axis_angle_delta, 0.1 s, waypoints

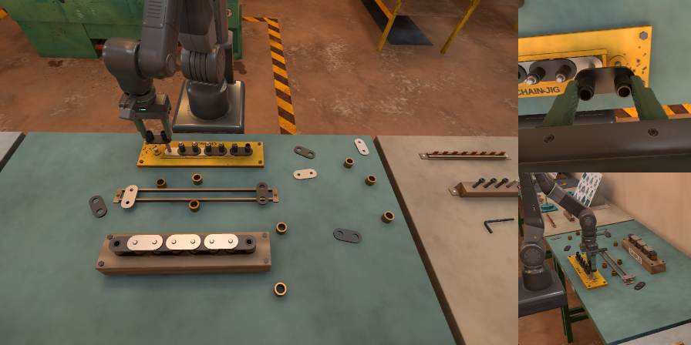R 309 -116 96, 0 0 -100, 1 -100 0, 57. Base. Camera 837 140 626, -60 5 -80, 2 100 5

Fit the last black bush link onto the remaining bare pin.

position: 0.0 -0.1 -1.9; rotation: 0.02 0.02 1.00 0.5; gripper: 4.7
base: 0.0 0.0 0.0
